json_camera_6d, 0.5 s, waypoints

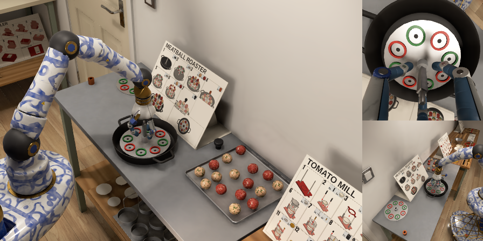R -144 47 1857, -1 80 60, -63 -47 62, 46, tips 0 -31 146, 27 15 147, -26 15 147. Base. Camera 1235, 0 -79 -61
{"arm": {"position": [-0.144, 0.047, 1.857], "rotation": [-0.776, 0.375, -0.507, -0.631, -0.470, 0.617], "gripper": 0.046, "thumb": [0.000, -0.031, 0.146], "index": [0.027, 0.015, 0.147], "middle": [-0.026, 0.015, 0.147]}, "base": [0.000, 0.000, 0.000]}

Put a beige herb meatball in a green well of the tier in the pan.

{"arm": {"position": [-0.142, -0.029, 1.798], "rotation": [-0.777, 0.372, -0.508, -0.630, -0.471, 0.618], "gripper": 0.046, "thumb": [0.000, -0.031, 0.146], "index": [0.027, 0.015, 0.147], "middle": [-0.027, 0.015, 0.147]}, "base": [0.000, 0.000, 0.000]}
